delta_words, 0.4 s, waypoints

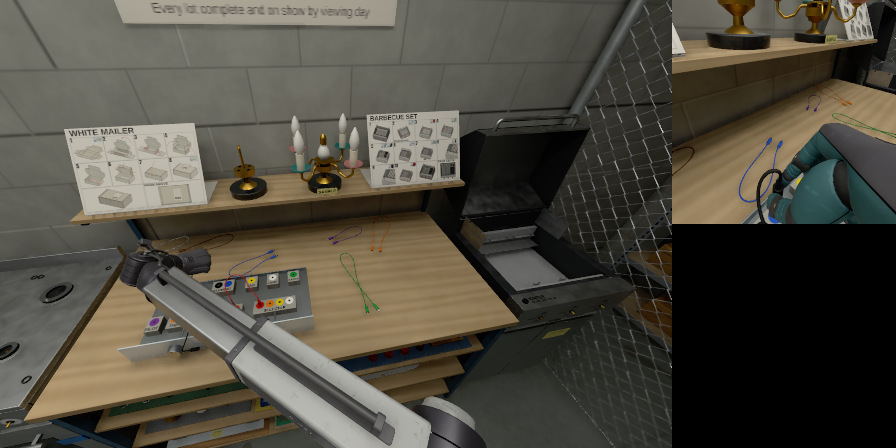R -468 614 572, -32 83 46, 82 0 57, 0, tips 16 39 122, 16 62 122, 7 33 72, -8 29 65, -17 30 57. Base. Camera 825, 0 61 79, 100 0 0

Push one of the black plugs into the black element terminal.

R right 12 down 99 away 12 cw 4 open 1t501507497i500496499m500500500r500499498l501500501 B500500500
